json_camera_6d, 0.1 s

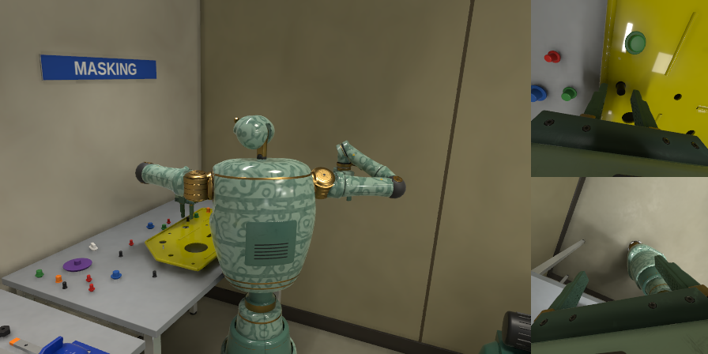R 355 82 1880, -3 97 25, 37 24 -90, 110. L -391 194 2015, -2 97 25, 91 13 -39, 39. Base. Camera 794, 3 -97 -26
{"right": {"position": [0.355, 0.082, 1.880], "rotation": [0.929, -0.067, 0.363, 0.368, 0.240, -0.898], "gripper": 0.110}, "left": {"position": [-0.391, 0.194, 2.015], "rotation": [0.410, -0.220, 0.885, 0.912, 0.125, -0.391], "gripper": 0.039}, "base": [0.000, 0.000, 0.000]}

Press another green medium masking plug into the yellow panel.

{"right": {"position": [0.355, 0.082, 1.880], "rotation": [0.929, -0.066, 0.365, 0.370, 0.240, -0.898], "gripper": 0.110}, "left": {"position": [-0.417, 0.178, 2.009], "rotation": [0.410, -0.220, 0.885, 0.912, 0.125, -0.392], "gripper": 0.039}, "base": [0.000, 0.000, 0.000]}
